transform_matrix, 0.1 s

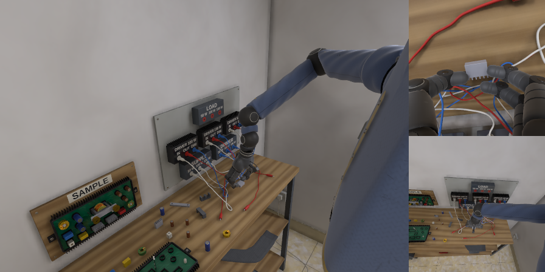R 645 -317 52, 24 -3 -97, 27 96 4, 25, tips 0 -26 159, 15 25 161, -15 17 158. Base. Camera 113 538 750, 60 -70 -40, -77 -63 -6
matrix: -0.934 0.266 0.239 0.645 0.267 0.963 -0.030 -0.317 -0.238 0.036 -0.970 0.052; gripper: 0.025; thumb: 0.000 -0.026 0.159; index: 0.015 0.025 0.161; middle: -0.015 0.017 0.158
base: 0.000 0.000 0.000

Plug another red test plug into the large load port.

matrix: -0.931 0.266 0.250 0.640 0.266 0.963 -0.033 -0.319 -0.250 0.036 -0.968 0.056; gripper: 0.010; thumb: 0.000 -0.021 0.156; index: 0.015 0.016 0.158; middle: -0.015 0.016 0.158
